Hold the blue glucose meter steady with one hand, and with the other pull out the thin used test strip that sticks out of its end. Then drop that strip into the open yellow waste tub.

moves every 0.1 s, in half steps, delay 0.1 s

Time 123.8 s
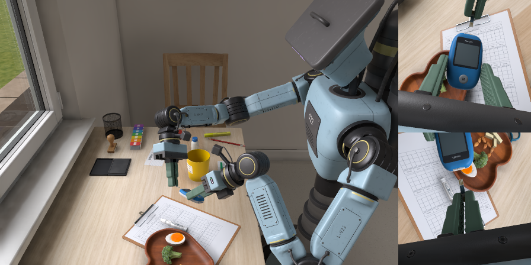C530 R478669458509574433441450437004e532645538 L494665444428566520562549561046e565677385

hold
hold
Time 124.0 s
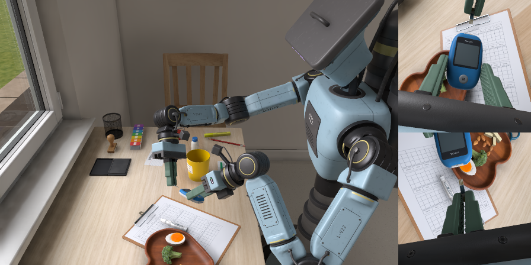C530 R478669458509574433441450437004e531645538 L494665444428566520562549561046e565677385

hold
R504502510500504496500 L496508505505498497500
R507502524500510493500 L493520511510494494500
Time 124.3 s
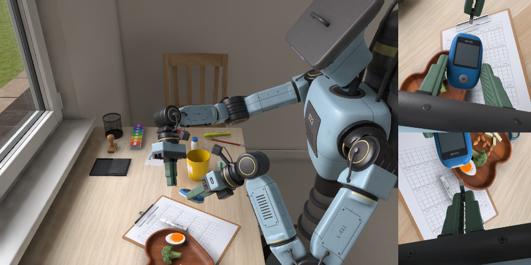C530 R478669458509574433441450437004e532645539 L494665444428566520562549561046e565677385

R512500539500516488500e510528539 L487534522517490490500
R518500552498520482500e513534548 L481544530523488488500
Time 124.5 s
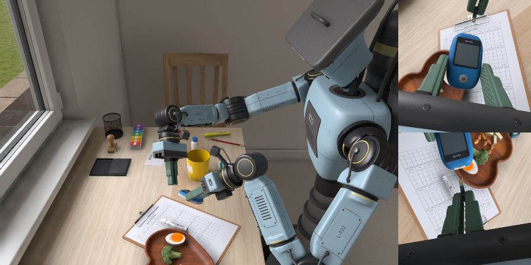C530 R479669461508574433436452440004e533648543 L493668445430568521562544565046e565679388

R520502560499524479500 L479550534528486485500
R521502565500528477500 L478554537530484484500
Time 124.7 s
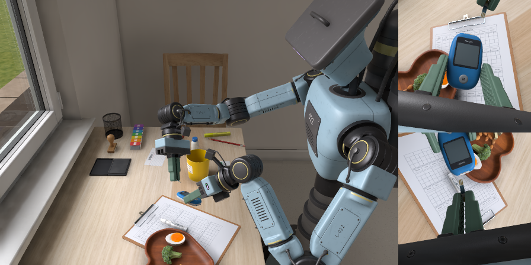C530 R481669469507573432426458448004e534652550 L490675450433570526560531574046e567682392

R522500566500528477500 L478552537530484484500
R522500566500526477500 L477556535530486484500
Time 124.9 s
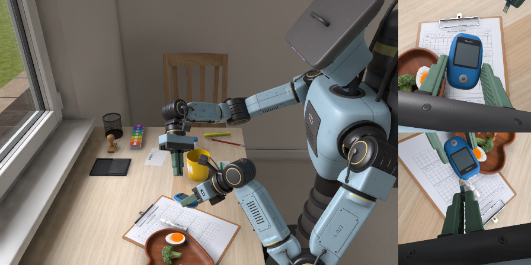C530 R483669476505572431417465457004e537655557 L487681454436571530557518580046e568685397

R522500566498526478500 L478562532527486486500
R522502566498528478500 L481570530523488488500
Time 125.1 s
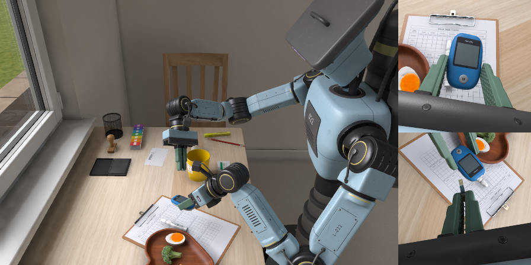C530 R486669483504572430411472465004e539657563 L485687457438571534554507584046e570688400

R520502567501528478500 L489564521513492494500e526520527
R521502569501528478500e531518551 L494552509e523516514
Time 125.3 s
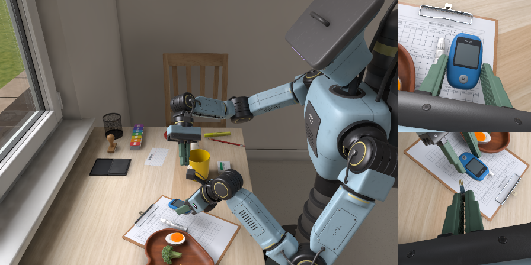C530 R488670491502571430405479475004e543659570 L483694460439571536551500586046e572690403

R524506574500528477500 L498538504500500500500
R527514582498526478500 L499524503
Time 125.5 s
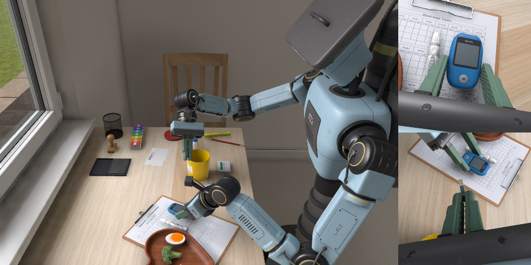C530 R490670497501571430403485483004e547661576 L483698460439571536551500586046e574691404

R526518585500522481500 L500510500
R525522579500518484500
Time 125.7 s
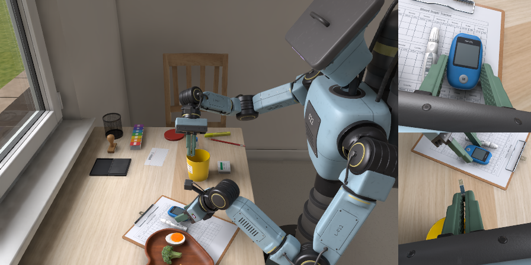C530 R493672506500571429401493493004e552662583 L483700460439571536551500586046e574691404

R520520560500514488500
R513516541500508493500 L500500500
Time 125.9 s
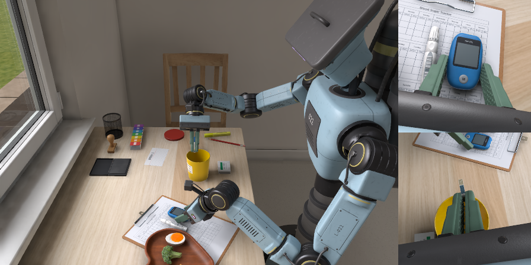C530 R496674515499571429400499501004e557663588 L483700460439571536551500586046e574691404

R507508519501504497500
hold
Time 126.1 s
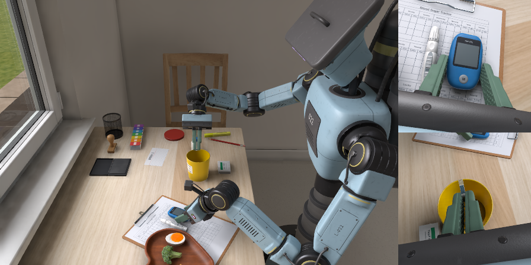C530 R497675517498571429400500502004e559663590 L483700460439571536551500586046e574691404

hold
hold
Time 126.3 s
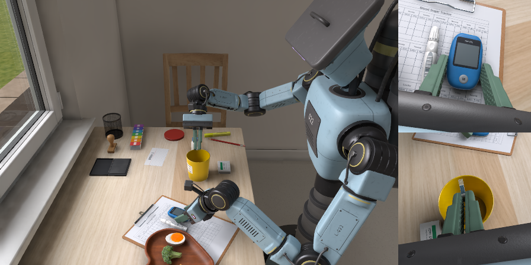C530 R497675517498571429400500502004e559663590 L483700460439571536551500586046e574691404

R500500500500500500540 L500500500500500500510
R500500500500500500540 L500500500500500500506
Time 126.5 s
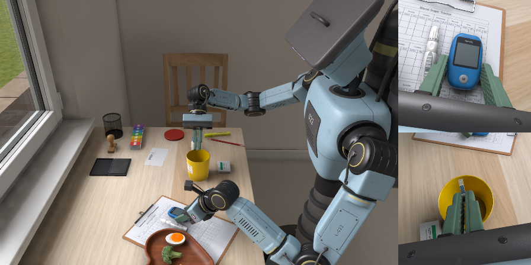C530 R497675517498571429400500502008e559663590 L483700460439571536551500586047e574691404

R500500500500500500540
R498500501500500500540
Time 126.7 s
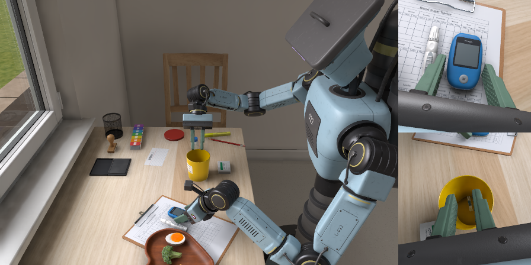C530 R497675517498571429400500502037e559663590 L483700460439571536551500586052e574691404

hold
R500500500
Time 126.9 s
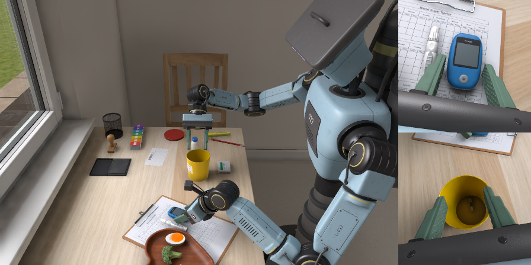C530 R496675518498571429400500503063e559663590 L483700460439571536551500586052e574691404

hold
hold
R500494500 L503492498
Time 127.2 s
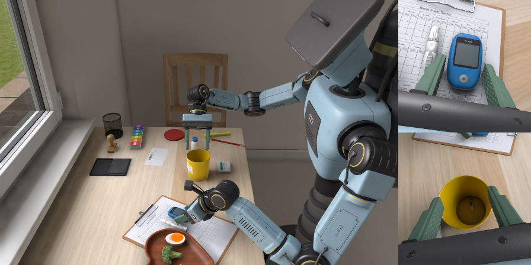C530 R496675517498571429400500502062e559663590 L483700460439571536551500586052e574691404

R499484503 L509478495
R501468506 L517456490
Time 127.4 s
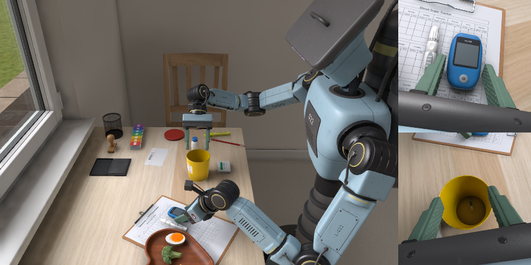C530 R496674517498571429400500502062e558663590 L483699460439571536551500586052e574691403

R501452509 L527432483
R500440512 L538420477
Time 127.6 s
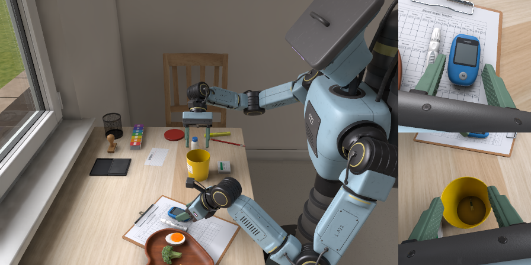C530 R497669519498571429400500503062e557661590 L486691458439571536551500586052e573690402

R500438512 L543418474
R501446509e485482498 L539430476502500499500
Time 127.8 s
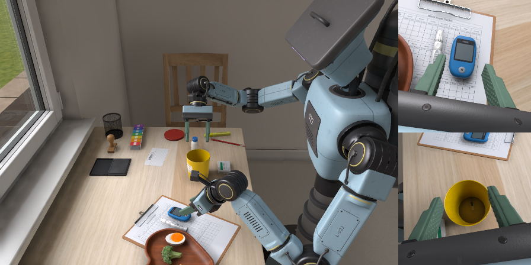C530 R496664520498571429400500503062e556658591 L490685456439571536551500586052e572689399

R501460506 L531450481
R499478503 L517472490
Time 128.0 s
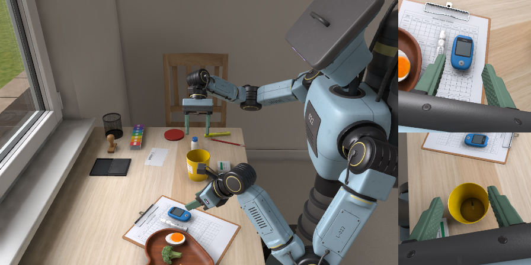C530 R497658521498571429400500503062e554656591 L495677453439571536551500586052e572688397

R499490503 L507488496
hold
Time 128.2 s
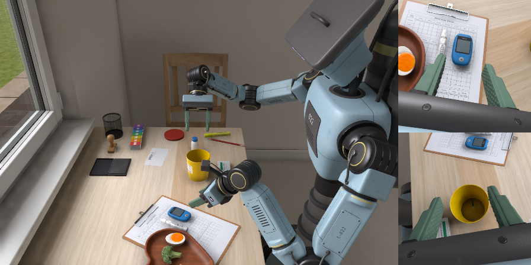C530 R497657521498571429400500503062e554656591 L496675453439571536551500586052e571687397

hold
hold
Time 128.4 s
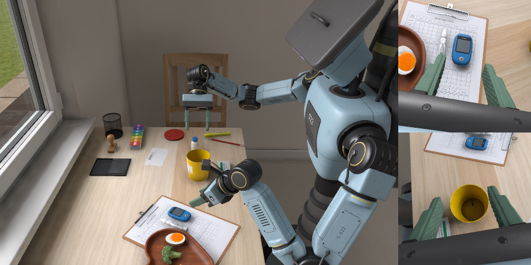C530 R497656521498571429400500503062e554656591 L496675452439571536551500586052e571687397

hold
hold
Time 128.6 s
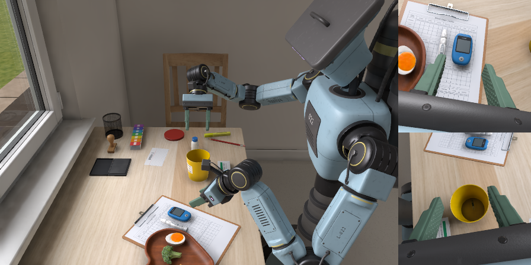C530 R497656521498571429400500503062e554656591 L496675452439571536551500586052e571687397

hold
hold
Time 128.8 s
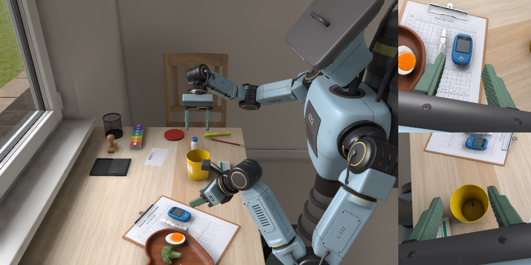C530 R497656521498571429400500503062e554656591 L496675453439571536551500586052e571687397

hold
hold
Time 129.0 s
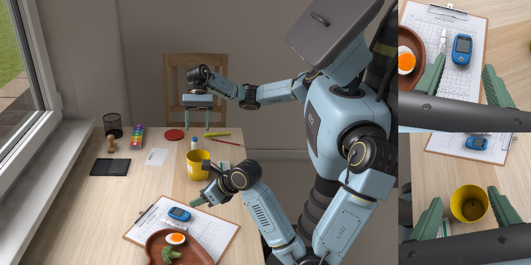C530 R497656521498571429400500503062e554656591 L496675453439571536551500586052e571687397

done
